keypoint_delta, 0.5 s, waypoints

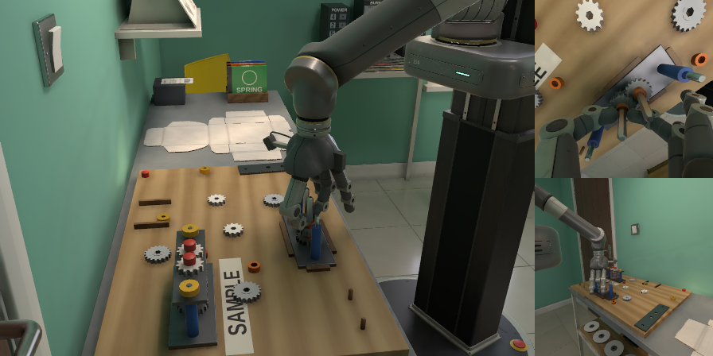R 82 484 834, 0 100 0, 61 0 79, 12, tips 0 -21 158, 30 100 175, 0 15 161, -30 100 175. Base. Camera 555, 0 43 90, 100 0 0

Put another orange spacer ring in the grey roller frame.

R500498500497499495503499504t500497500i500500500m500503500r500500500 B500500500
